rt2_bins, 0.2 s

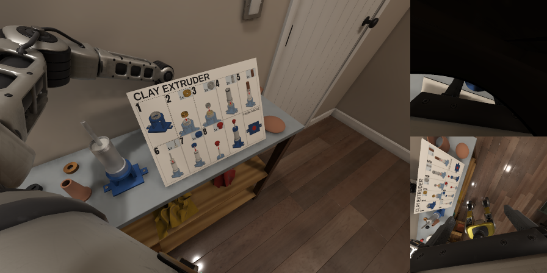R 396 -82 538, 0 0 -100, 0 -100 0, 110. L 513 368 33, 0 1 -100, 89 -45 0, 56. Base. Head 24 49. Camera 112 33 504, 60 27 -75, 41 -91 0

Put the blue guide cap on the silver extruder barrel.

0 128 128 128 128 128 128 0 126 124 149 127 128 149 148 128 128 128 128 128
